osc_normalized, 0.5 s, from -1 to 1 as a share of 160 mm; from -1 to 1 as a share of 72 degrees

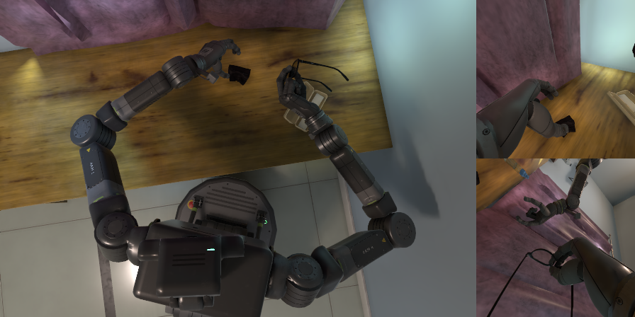R 553 -104 331, 97 23 7, -24 96 11, 0, tips 16 43 123, 23 57 125, 6 57 125, -10 43 56, -22 42 51. L 586 85 192, 6 -48 -88, -98 15 -15, 65, tips 15 -7 125, 24 -87 125, 6 -87 125, -10 -40 66, -21 -39 59. Base. Camera 186 -44 1313, 9 3 -100, 23 -97 -1

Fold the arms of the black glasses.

[0.084, 0.198, 0.012, 0.222, 0.089, -0.145, 1.00, 0.000, 0.000, 0.000, 0.000, 0.000, 0.000, 0.000, 0.000, 0.000, 0.000, 0.000, 0.000, 0.000, 0.000, 0.000, 0.045, -0.114, 0.628, -0.223, 0.269, -0.054, -0.34, 0.000, 0.000, 0.000, 0.000, 0.000, 0.000, 0.000, 0.000, 0.000, 0.000, 0.000, 0.000, 0.000, 0.000, 0.000, 0.000, 0.000, 0.000]
